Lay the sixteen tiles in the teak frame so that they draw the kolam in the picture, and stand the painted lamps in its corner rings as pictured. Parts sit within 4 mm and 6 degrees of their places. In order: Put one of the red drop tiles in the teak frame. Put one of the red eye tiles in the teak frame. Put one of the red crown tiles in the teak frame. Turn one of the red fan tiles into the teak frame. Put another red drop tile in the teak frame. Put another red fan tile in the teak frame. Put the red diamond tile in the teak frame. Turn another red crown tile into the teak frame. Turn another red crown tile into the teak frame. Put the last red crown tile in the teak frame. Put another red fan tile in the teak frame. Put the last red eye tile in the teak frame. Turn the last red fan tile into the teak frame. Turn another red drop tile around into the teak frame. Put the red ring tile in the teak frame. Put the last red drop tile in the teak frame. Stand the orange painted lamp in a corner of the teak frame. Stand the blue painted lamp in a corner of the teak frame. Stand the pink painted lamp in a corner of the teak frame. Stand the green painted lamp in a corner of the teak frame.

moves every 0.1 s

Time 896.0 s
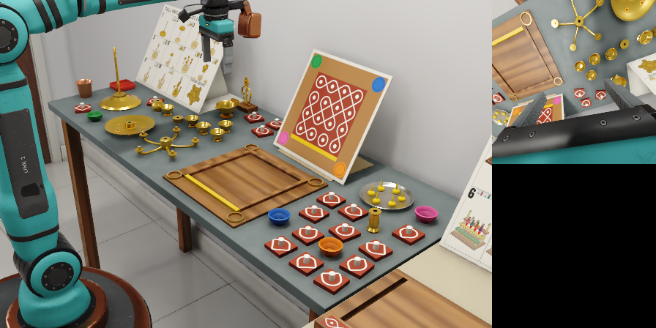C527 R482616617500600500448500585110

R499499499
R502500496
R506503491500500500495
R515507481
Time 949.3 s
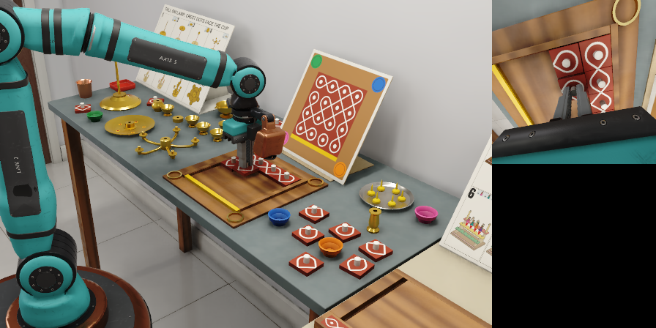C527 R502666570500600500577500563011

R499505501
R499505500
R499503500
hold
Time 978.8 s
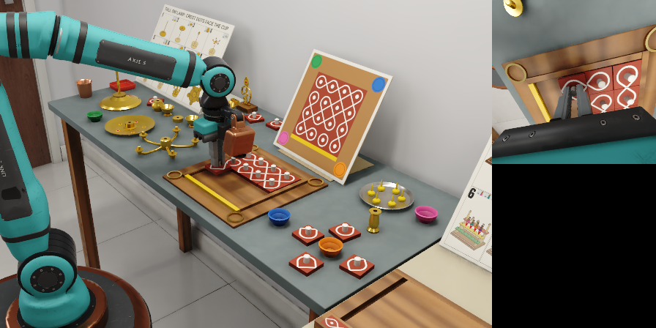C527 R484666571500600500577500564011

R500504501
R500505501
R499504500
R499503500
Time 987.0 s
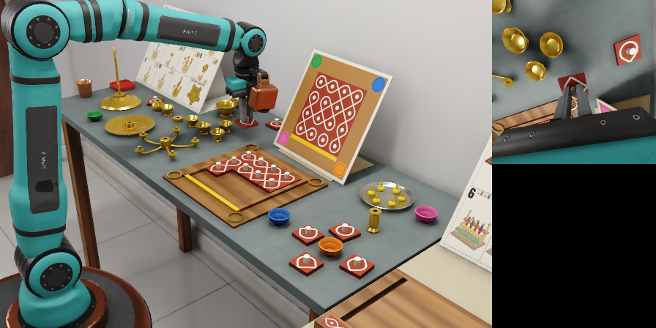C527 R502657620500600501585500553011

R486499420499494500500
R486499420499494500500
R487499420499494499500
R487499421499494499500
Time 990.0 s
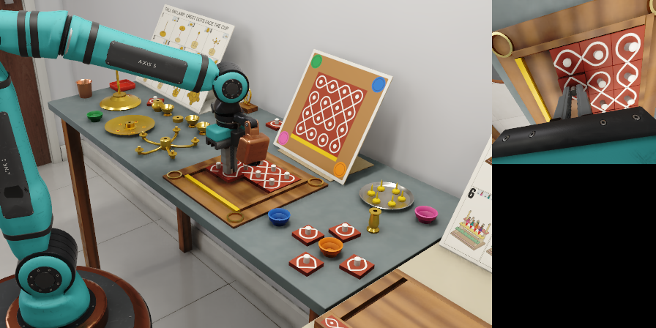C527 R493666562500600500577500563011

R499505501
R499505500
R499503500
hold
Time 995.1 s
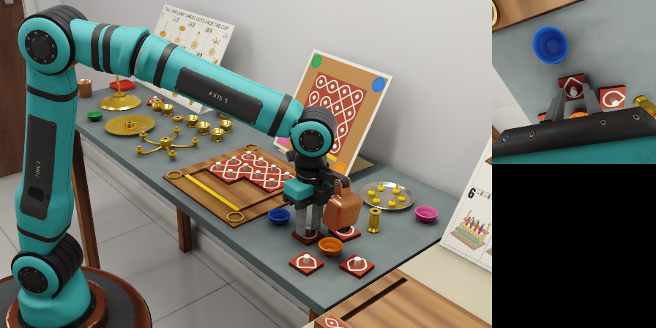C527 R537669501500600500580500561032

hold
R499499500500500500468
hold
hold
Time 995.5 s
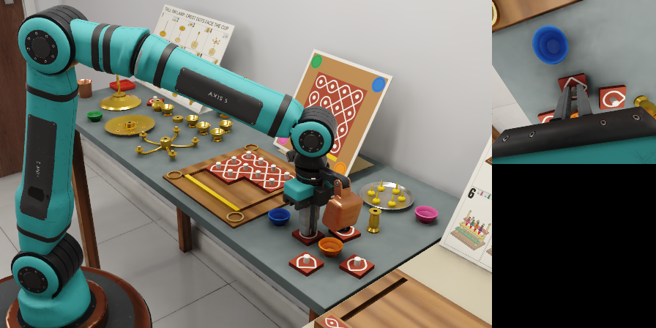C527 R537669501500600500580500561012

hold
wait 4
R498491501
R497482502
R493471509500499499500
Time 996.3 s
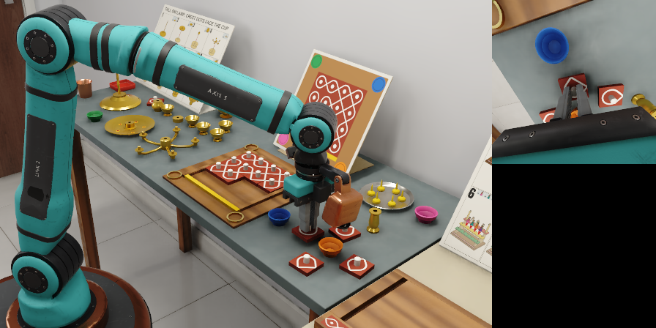C527 R536666502500600500580500561011

R486466519
R474471537
R463480551500499500500
R455490562
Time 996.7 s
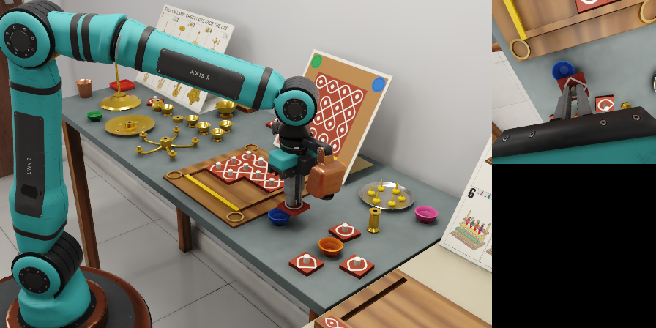C527 R527657515501600500579500562012

R453495565500499501500
R452498566501499501500
R453499565
R456502561501499500500
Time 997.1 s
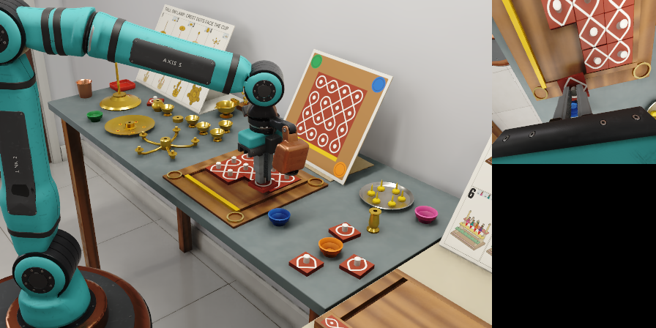C527 R511657537500600500578500563012

R460505555
R470510541501499500500
R480513528
R490514514
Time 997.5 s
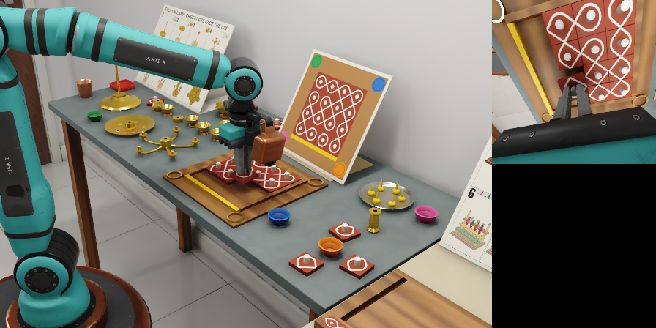C527 R501661551500600500577500563012

R495512506
R498507501
R499503500
R499501500
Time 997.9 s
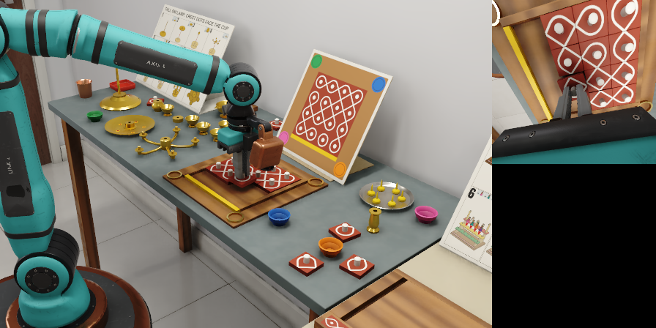C527 R500664552500600500577500563012

hold
hold
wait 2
R499500499500504500500
R499500499500508500500
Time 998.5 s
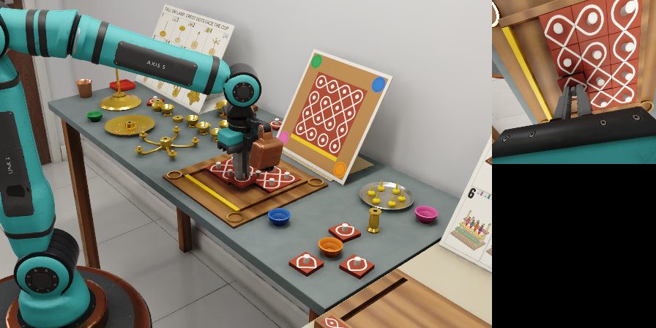C527 R500664552500600500579500562012

R499501499
R499502500
R499502501
R499503501
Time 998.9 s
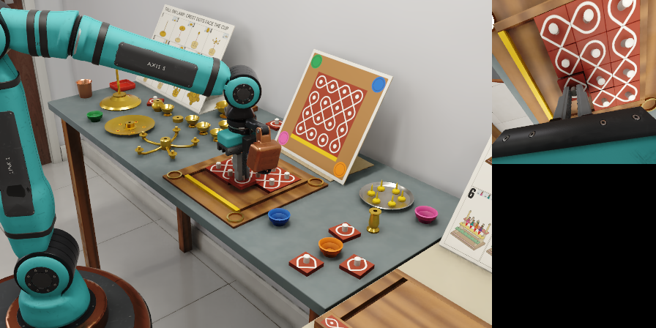C527 R500665552500600500582500558012

R499503502
R499504502
R499504502
R500505501
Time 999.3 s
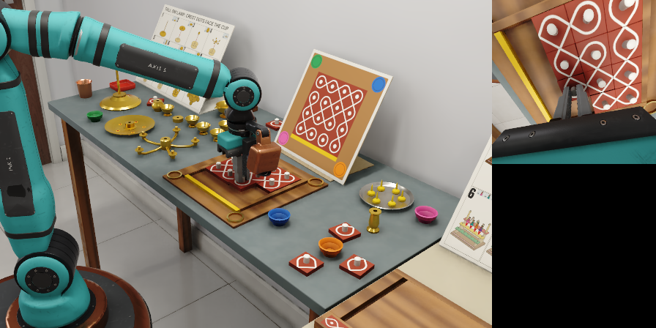C527 R500667552500600500582500558012

hold
R499501500
hold
hold
R499499500500500500520
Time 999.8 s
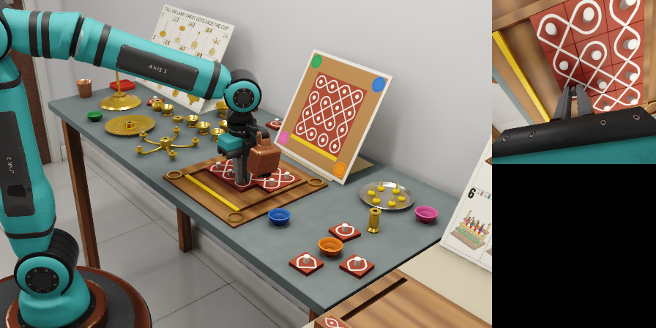C527 R500667552500600500582500558012

hold
hold
R499499500
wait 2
R499492500
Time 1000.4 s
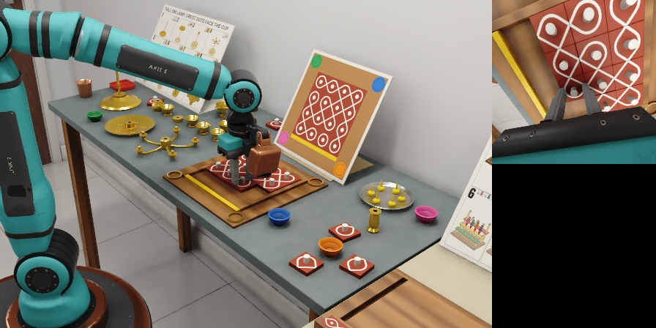C527 R500668552500600500582500558032

R500484499
R504476493500499500500
R511473483500498500500
R523478467500497500500
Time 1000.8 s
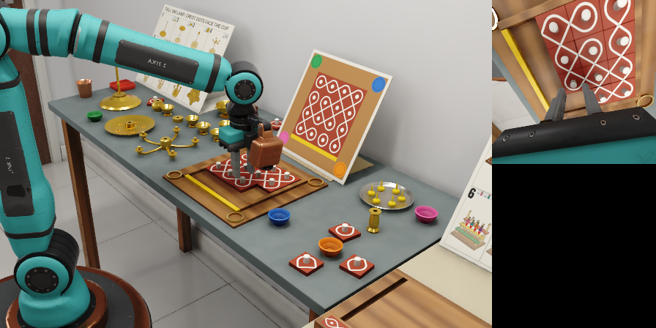C527 R502661550500600500581500559032

R534484453500497500500
R541493443499496500500
R544497440499496500500
R544499438499496500500
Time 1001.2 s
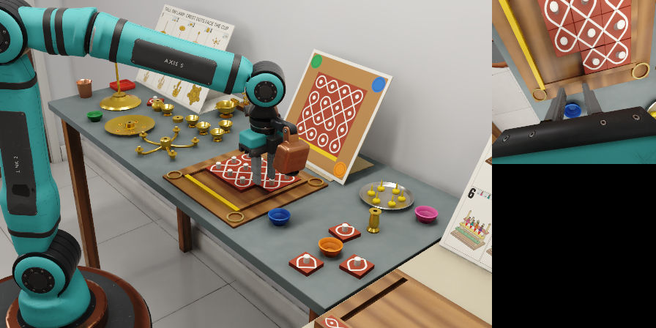C527 R515657533500600500578500562032

R544499438500496500500
R544499438500496499500
R544499438499495499500
R544499438499495499500
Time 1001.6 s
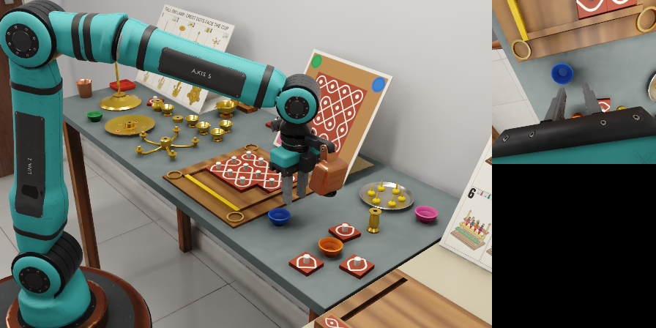C527 R532657511500600501575499566032

R544500438499495500500
R544500439499496500500
R543500440499496500500
R539501445499497499500
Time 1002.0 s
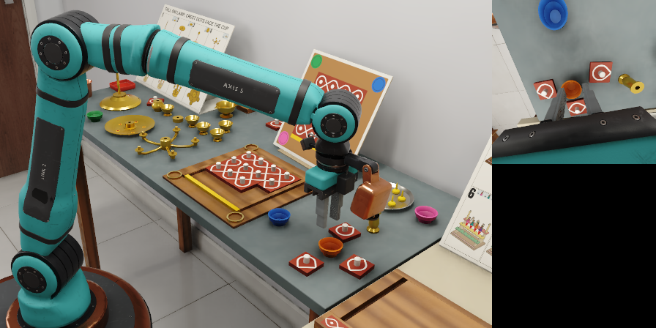C527 R548657490499600501571500570032

R534504452499497499500
R525508466
R516510478
R507510489
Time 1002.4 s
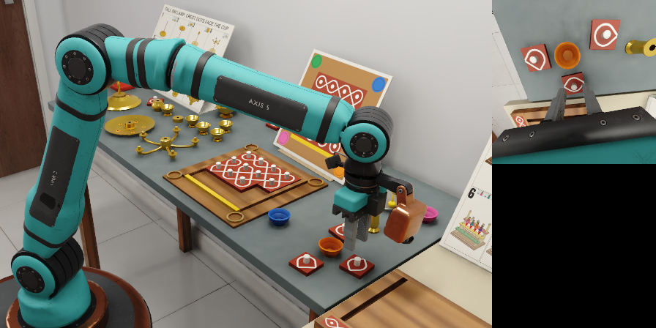C527 R558660476500600500569500572032

R502508495
R500505499
R499503501
hold
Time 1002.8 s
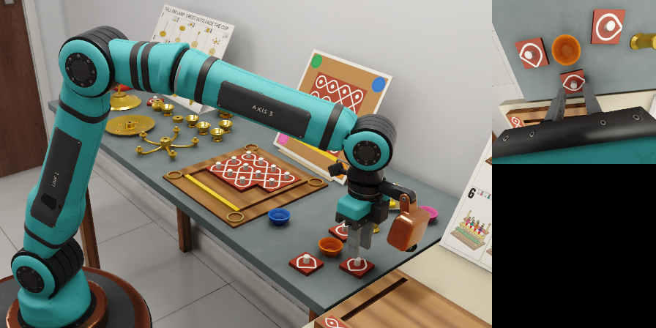C527 R559663475500600500569500572032

hold
hold
R499502500
R499506500
R499511500
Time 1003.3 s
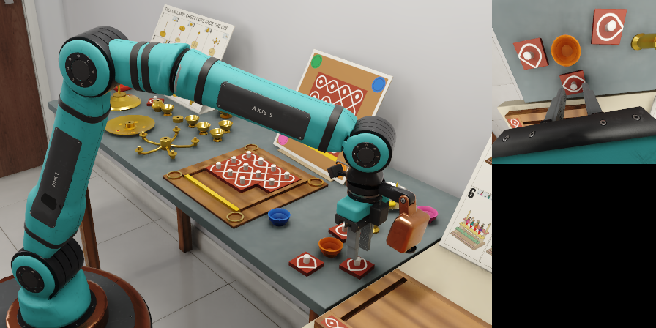C527 R559664475500600500569500572032

R499513501
R499512501
R499509501
R498505500
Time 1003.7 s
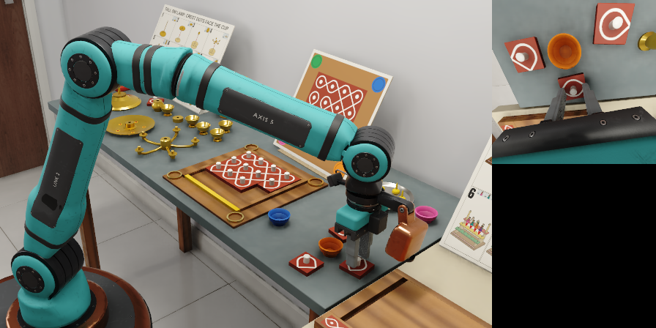C527 R559669475500600500569500572032

hold
hold
R499498500500500500468
hold
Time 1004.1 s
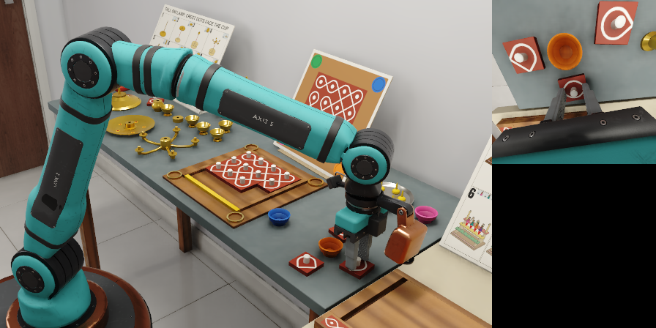C527 R559670475500600500569500572026

hold
hold
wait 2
R499491501
R498483502
